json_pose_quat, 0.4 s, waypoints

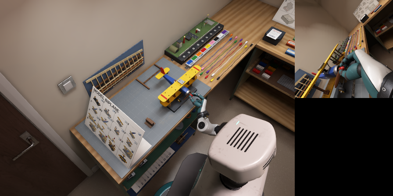R 273 -548 965, 94 -33 -3, -33 -94 0, 7, tips 15 35 124, 23 57 125, 6 58 126, -10 43 56, -22 42 51. Base. Camera 105 239 2071, 31 -48 -82, -87 -49 -4
{"arm": {"position": [0.273, -0.548, 0.965], "rotation": [0.118, 0.706, -0.119, 0.688], "gripper": 0.007, "thumb": [0.015, 0.035, 0.124], "index": [0.023, 0.057, 0.125], "middle": [0.006, 0.058, 0.126], "ring": [-0.010, 0.043, 0.056], "little": [-0.022, 0.042, 0.051]}, "base": [0.000, 0.000, 0.000]}

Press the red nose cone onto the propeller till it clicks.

{"arm": {"position": [0.273, -0.548, 0.964], "rotation": [0.118, 0.706, -0.119, 0.687], "gripper": 0.016, "thumb": [0.015, 0.030, 0.125], "index": [0.024, 0.062, 0.126], "middle": [0.006, 0.063, 0.126], "ring": [-0.010, 0.042, 0.056], "little": [-0.021, 0.041, 0.051]}}
